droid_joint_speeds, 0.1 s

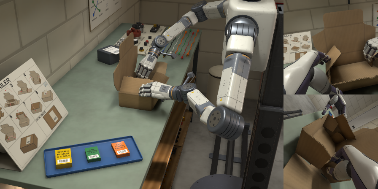R joints 66 49 -98 97 -67 23 104, 519 -104 880, 31 20 -93, -3 98 20, 0, tips 15 41 124, 19 54 125, 4 51 124, -12 49 121, -27 50 109. L joints 1 53 -53 129 -43 -43 113, 421 113 925, 48 -51 -71, -87 -13 -48, 93, tips 15 7 124, 21 -100 125, 4 -102 125, -13 -102 122, -28 -102 104. Torso joints 774. Base. Camera 100 1541 1704, 22 -85 -47, -97 -26 1

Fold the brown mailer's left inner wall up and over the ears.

[0.00, 0.01, 0.00, 0.01, 0.00, 0.00, 0.00, 1.00, 0.000, 0.000, 0.000, 0.000, 0.000, 0.000, 0.000, 0.000, 0.000, 0.000, 0.000, 0.000, 0.000, 0.000, 0.000, -0.12, -0.04, 0.06, -0.03, -0.33, 0.06, 0.13, 0.30, 0.001, -0.010, -0.004, -0.001, -0.009, 0.001, 0.000, 0.025, 0.001, 0.000, 0.024, 0.001, 0.000, 0.012, -0.004, 0.000, 0.000, 0.000, 0.00]
